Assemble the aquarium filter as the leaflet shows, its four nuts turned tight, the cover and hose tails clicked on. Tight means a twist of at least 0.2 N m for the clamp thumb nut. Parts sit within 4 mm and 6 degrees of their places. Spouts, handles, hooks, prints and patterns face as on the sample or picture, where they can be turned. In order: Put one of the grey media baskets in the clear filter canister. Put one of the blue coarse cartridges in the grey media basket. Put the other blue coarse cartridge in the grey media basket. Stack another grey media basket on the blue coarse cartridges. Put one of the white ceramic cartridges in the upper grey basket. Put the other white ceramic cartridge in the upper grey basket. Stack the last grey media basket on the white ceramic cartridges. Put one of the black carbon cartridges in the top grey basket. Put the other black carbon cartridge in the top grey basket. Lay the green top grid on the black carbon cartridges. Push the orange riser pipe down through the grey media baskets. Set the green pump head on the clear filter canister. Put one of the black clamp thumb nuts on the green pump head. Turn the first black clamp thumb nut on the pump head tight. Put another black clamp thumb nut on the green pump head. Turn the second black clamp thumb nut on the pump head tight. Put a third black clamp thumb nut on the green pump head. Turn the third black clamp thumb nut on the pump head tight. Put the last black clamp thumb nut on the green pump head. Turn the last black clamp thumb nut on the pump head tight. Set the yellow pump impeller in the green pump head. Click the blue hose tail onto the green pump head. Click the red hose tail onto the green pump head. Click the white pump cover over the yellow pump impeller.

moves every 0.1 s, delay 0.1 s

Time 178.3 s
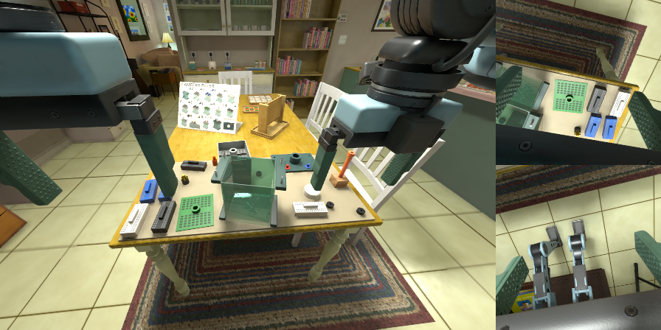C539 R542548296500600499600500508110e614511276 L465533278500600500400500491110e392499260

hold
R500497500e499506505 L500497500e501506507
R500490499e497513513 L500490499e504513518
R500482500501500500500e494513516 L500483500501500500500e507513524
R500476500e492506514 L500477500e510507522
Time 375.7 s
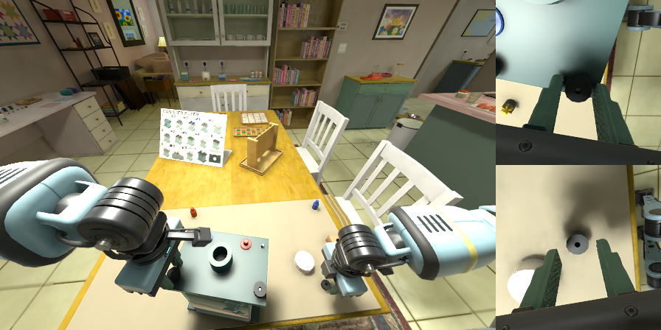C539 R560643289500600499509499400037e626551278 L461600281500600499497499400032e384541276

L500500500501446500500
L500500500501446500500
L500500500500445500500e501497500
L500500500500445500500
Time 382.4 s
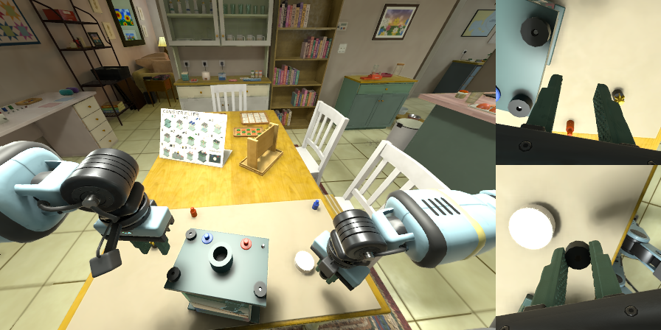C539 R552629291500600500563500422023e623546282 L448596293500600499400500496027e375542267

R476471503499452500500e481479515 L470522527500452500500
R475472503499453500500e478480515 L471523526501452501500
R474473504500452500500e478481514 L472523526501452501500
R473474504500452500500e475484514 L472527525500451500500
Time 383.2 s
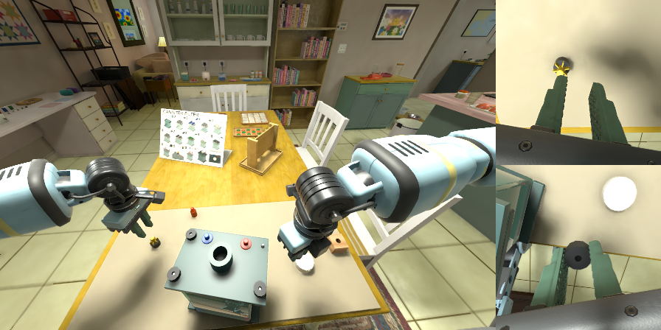C539 R530607294500600499589500545023e603529295 L425616316501600500485500401024e370550261

R467479505500460500500e468489511 L487537512501475501500
R465482505500468500500 L494529506501489501500
R473492503500481500500 L498516502
R482502502500492500500 L500503501
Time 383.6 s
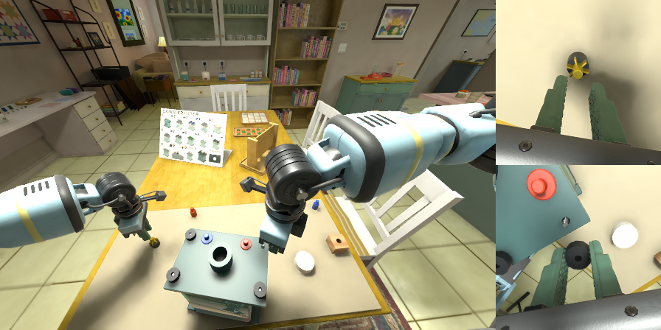C539 R514596296501600499539501592023e590524300 L417633322501600500534500406024e372557262

R492506502
hold
hold
hold
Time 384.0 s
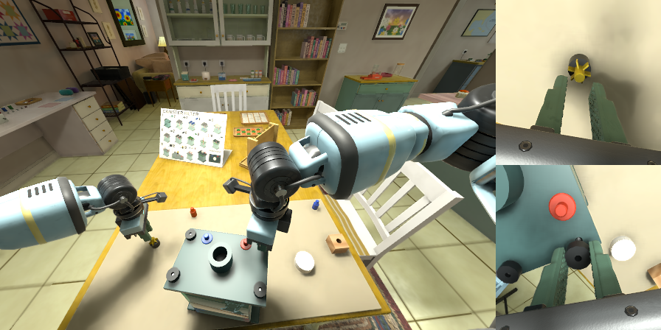C539 R510597296501600499533501595023e585525301 L417634323501600501534500406024e372558262

R500504500
R500508500501500501500
R500509500
R500507500500500500500
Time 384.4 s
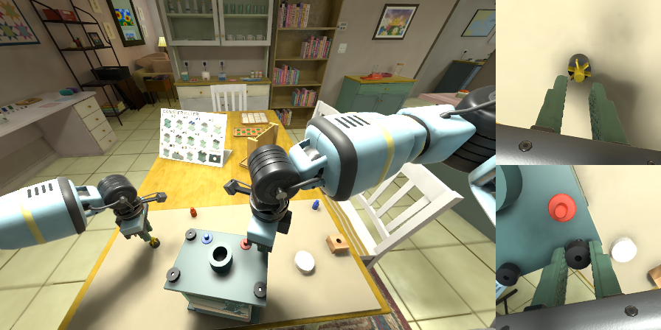C539 R510598296500600499533501595023e585526302 L417634323501600501534500406024e372558262

R500507500
R499507500
hold
hold
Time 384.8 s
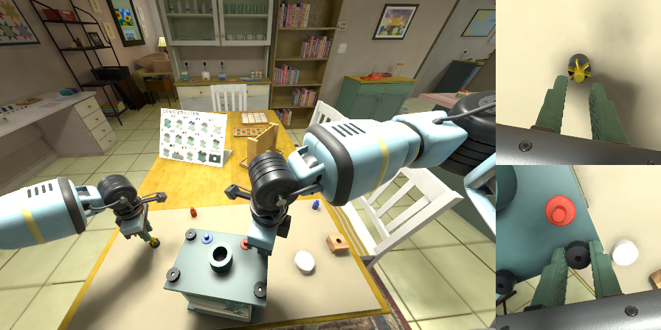C539 R510601296500600499533501595023e585528302 L417634323501600501534500406024e372558262

R500502500
hold
R500502500500501500504
R500502500500509500500
R500502500500519500500e498495499
R500502500500531500500
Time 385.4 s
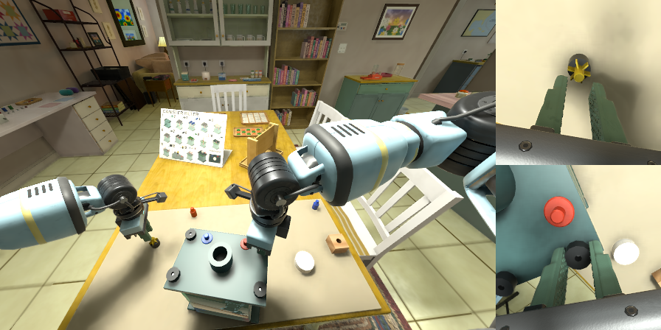C539 R510601297500600499538500593023e585528302 L417634323501600501534500406024e372558262

R500502500500541500500
R500502500500548500500
R500502500500552500500e499493499
R500502500500554500500
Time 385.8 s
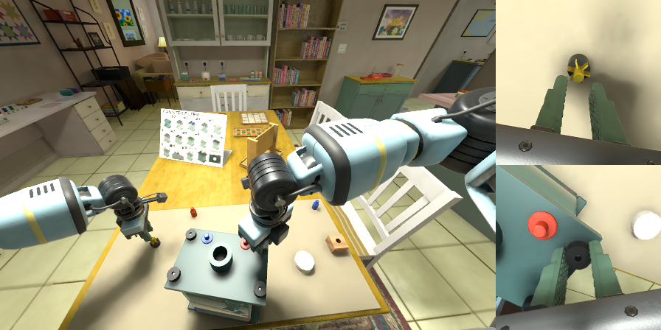C539 R510602297500600500581500558023e584527302 L417635323501600501534500406024e372558263

R500502500500554500500
R500502500500553500500e497495499
R500502500500554500500
R500502500500554500500e497492498
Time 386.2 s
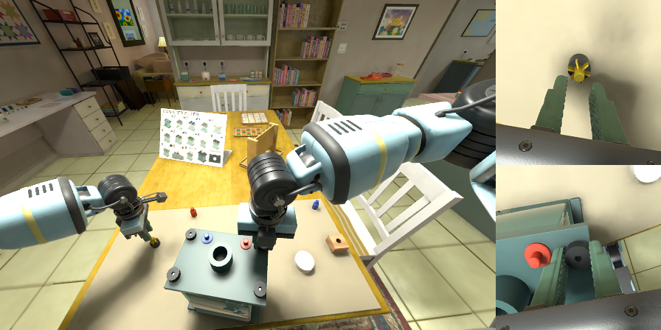C539 R510602297501600499598499482023e583524302 L417634323501600501534500406024e372558262

R500502500500554500500
R500502500500554500500
R500502500500553500500e497493499
R500502499500554500500
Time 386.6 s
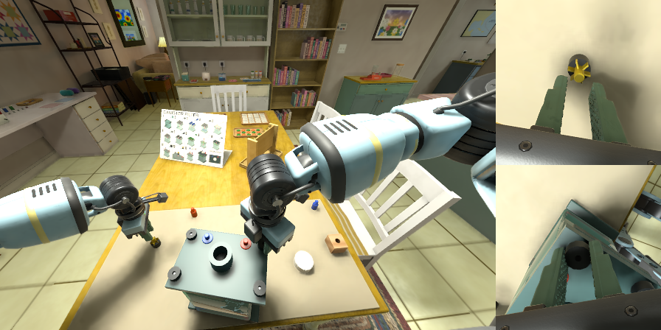C539 R509603297501600499555499417023e582522302 L417636324501600501534500406024e372558263

R500502499500554500500
R500502499500553500500e494490497
R500502499500554500500
R500502499500554500500
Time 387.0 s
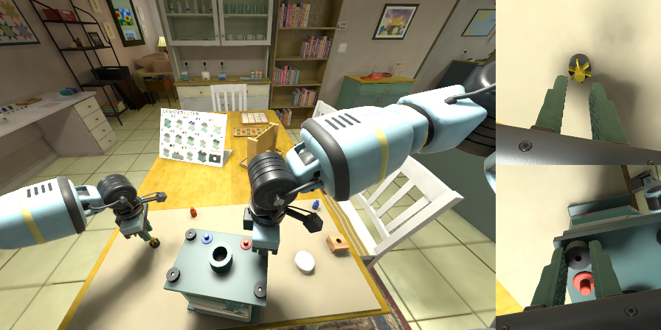C539 R509601297500600499478499402023e581516299 L417634323501600501534500406024e372558262

R500502499500554500500
R500502499499553500500e494488496
R500502499499553500500
R500502499500554500500
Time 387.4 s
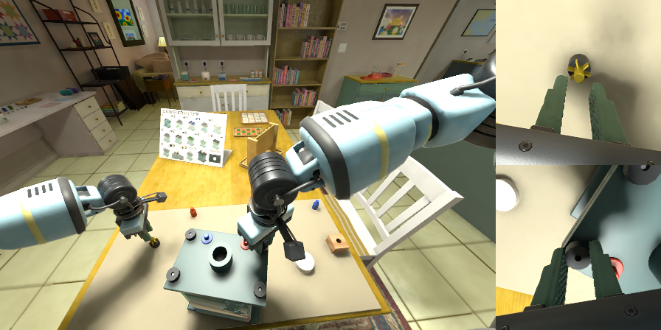C539 R509602297500600499415499448023e579513298 L417634323501600501534500406024e372558262

R500502499499554500500
R500502498499554500500
R500502498500552500500e492486494
R499502498499550500500
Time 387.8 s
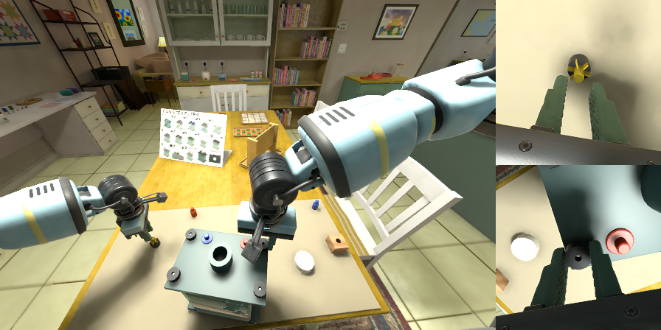C539 R510602297500600499403500526023e577508296 L417635323501600501534500406024e372558263

R499502498499545500500
R499502498500535500500
R499502498499525500500
R499502498499514500500
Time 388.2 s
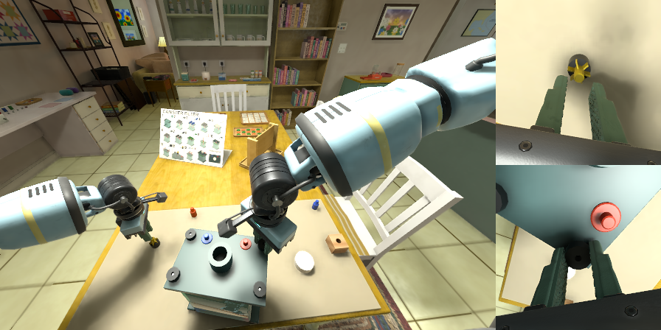C539 R510602297500600500439500579023e573503294 L417634323501600501534500406024e372558262

hold
hold
R499502498500490500510
R499501498500479500509
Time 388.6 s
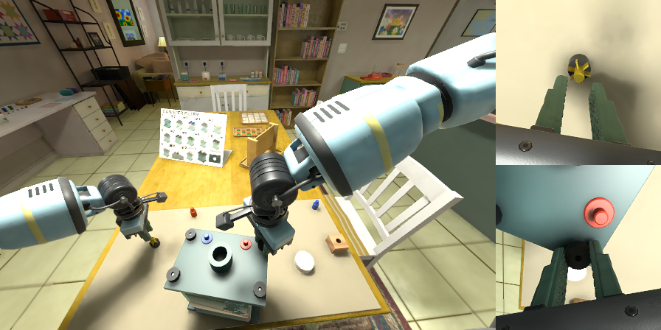C539 R510602297500600500450500586023e573502293 L417634323501600501534500406024e372558262

R500501499500468500500e504508504
R500499501500459500500 L500500500
R500499500499452500500
R500499500500447500500e508511505
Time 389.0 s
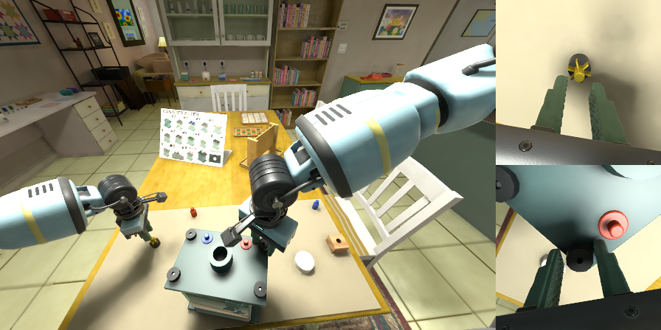C539 R510602297500600499417501556032e575505295 L417634323501600501534500406024e372558262

R500500500500446500500
R500500500500447500500
R500499501500446500500e507510504
R501499500500446500500
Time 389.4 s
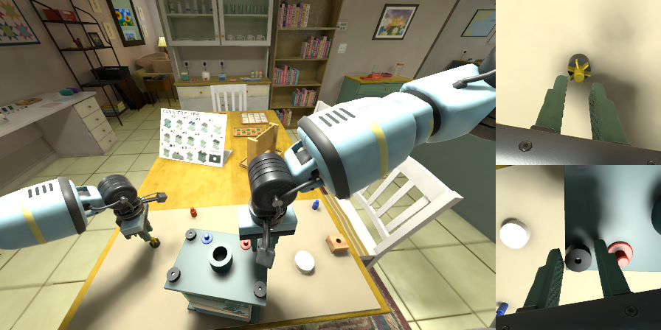C539 R510602296500600499402500480032e578511298 L417634323501600501534500406024e372558262

R500500500500446500500
R500500500500446501500e506510503
R500500500500447501500
R500500500500446500500
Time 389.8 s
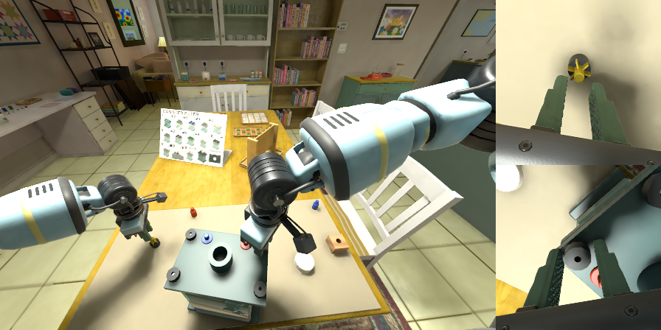C539 R510601297500600499448499415032e580515299 L417634323501600501534500406024e372558262

R500500500500446500500e502507502
R500500500500446500500
R500500500500446500500
R500500500500446500500e504507502
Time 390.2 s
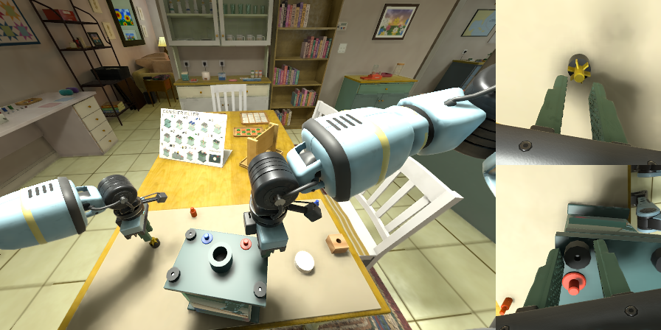C539 R510601296500600499526499403032e582519300 L417634323501600501534500406024e372558262

R500500500500446500500
R500500500500446500500
R500501500500446500500e503508502
R500500500500446500500
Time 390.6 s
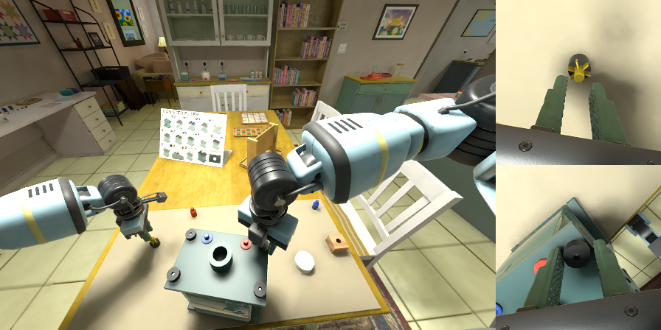C539 R510601296500600499588499453032e583523301 L417634323501600501534500406024e372558262

R500500500500445500500e501505501
R500500500500446500500
R500500500500446500500
R500501500500447500500e501505501
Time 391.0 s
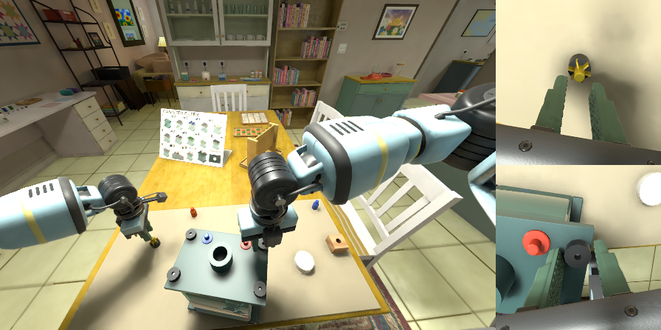C539 R510601297500600499595500532032e584526302 L417634323501600501534500406024e372558263

R500500501500450500500
R500500500500454500500
R500500500500463500500
R500500500500476500495
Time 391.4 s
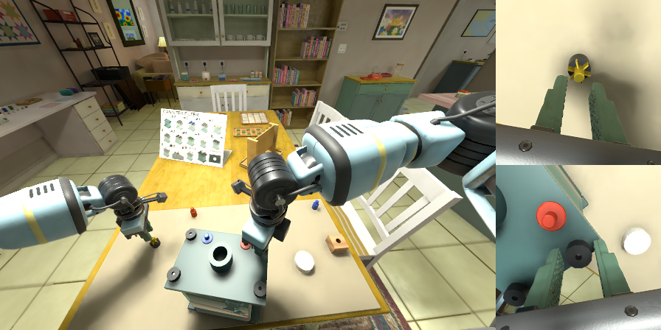C539 R510602297500600499547501588032e585529302 L417635323501600501534500406024e372558263

R500500500500496500500
R500500500500514500495e498494499
R500500500500529500500
R500500499500539500495
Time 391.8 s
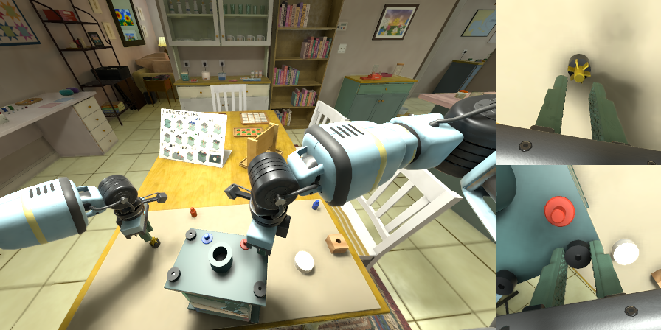C539 R510602297500600499538501593025e584529302 L417635323501600501534500406024e372558262

R500500499500546500500
R500500499500550500495e499494499
R500500499500552500500
R500500499500551500500e498494499
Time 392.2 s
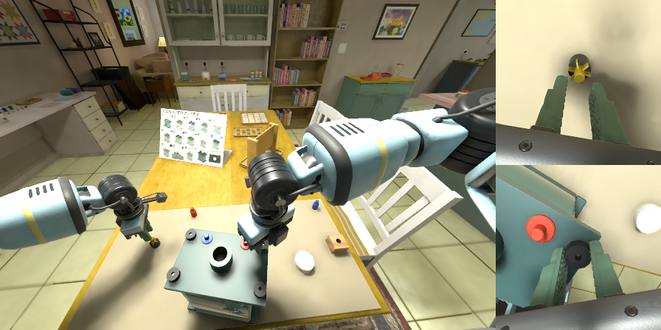C539 R510601297500600499582500558024e584526302 L417634323501600501534500406024e372558262

R500500499500551500500 Le500498500
R501500499500552500500
R501500499500551500500
R501500499499552500500e498492498
